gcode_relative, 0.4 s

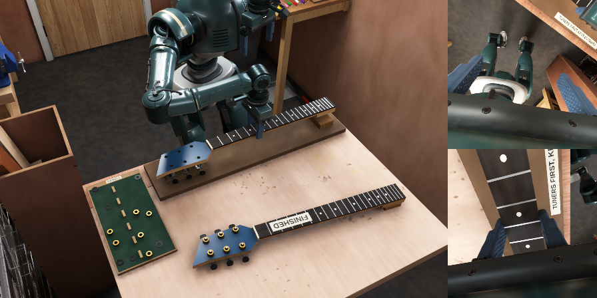R 416 -190 1045, 0 -1 -100, -95 31 -1, 47. L 285 -52 1244, 0 0 -100, 0 -100 0, 110. Base. Camera 1083 -1002 2036, -49 49 -72, 71 71 0

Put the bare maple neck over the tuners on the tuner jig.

T1 G91 G1 X0.3 Y-0.3 Z-8.6 A0.0 B0.0 C0.0 S36.9
